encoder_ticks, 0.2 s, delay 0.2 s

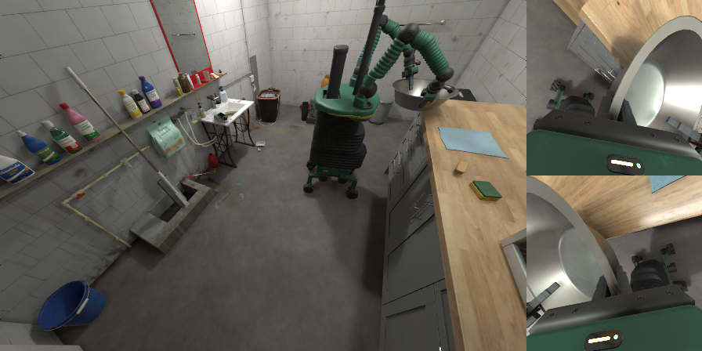R joints 19 13 8 120 37 52 -23, 440 -139 1018, 12 48 -87, -19 -85 -49, 13. L joints 76 20 72 128 17 33 -4, 447 150 1018, 27 -44 -86, 21 -84 50, 13. Torso joints 637. Base. Camera -262 -1561 1648, -24 66 -71, 96 25 -9
2263,2194,2140,3419,2468,2634,1791,13,2909,2275,2864,3505,2239,2421,2000,13,637,0,0,2048

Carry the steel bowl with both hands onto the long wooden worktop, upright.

2267,2194,2141,3419,2471,2642,1780,0,2923,2276,2878,3510,2247,2413,1989,0,638,79,39,1972
